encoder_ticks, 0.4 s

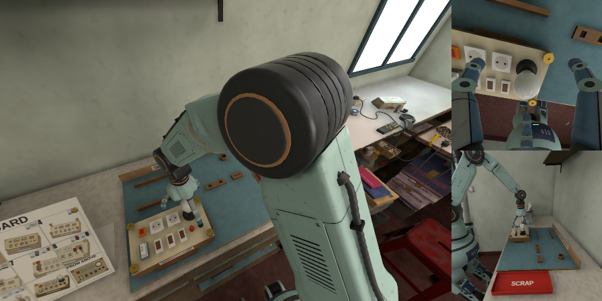R joints -25 21 110 -6 41 132, 402 193 148, 1 0 -100, -23 -97 0, 142, tips 0 -82 146, 71 41 146, -71 41 146. Torso joints 260. Base. Camera 50 180 732, 67 -26 -70, -36 -93 0
1764,2285,3297,1985,2516,3549,142,0,-82,146,71,41,146,-71,41,146,260,0,0,2048

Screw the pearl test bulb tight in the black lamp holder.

1761,2243,3282,1990,2574,3525,142,0,-82,146,71,41,146,-70,41,146,260,0,0,2048
